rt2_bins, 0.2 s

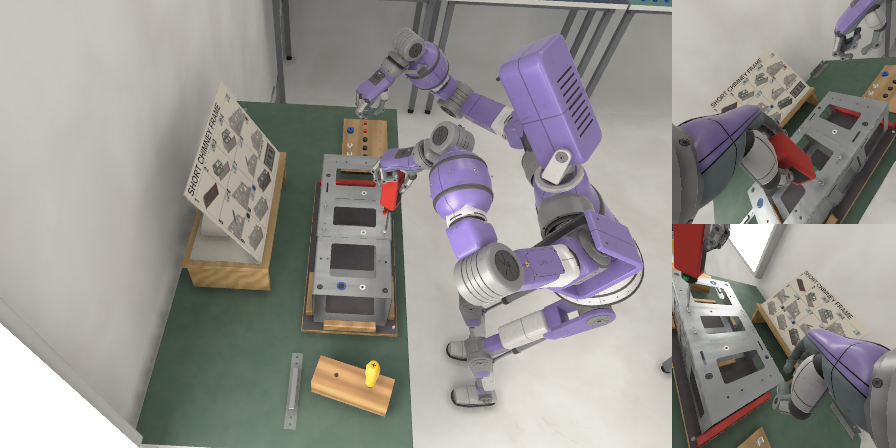R 520 -302 302, 5 2 -100, 82 57 6, 7, tips 17 31 107, 18 62 108, 7 44 74, -10 40 66. L 466 -3 347, 2 -1 -100, -92 38 -3, 35, tips 8 -22 123, 25 -71 125, 7 -73 126, -10 -43 55. Base. Camera 594 815 1211, 1 -62 -78, -100 -4 3

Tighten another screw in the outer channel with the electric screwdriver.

0 118 106 136 125 135 114 235 128 128 128 128 128 128 128 128 128 128 128 128 136 124 138 128 128 130 201 130 128 128 128 128 128 128 128 128 128 128 128 128 128 128
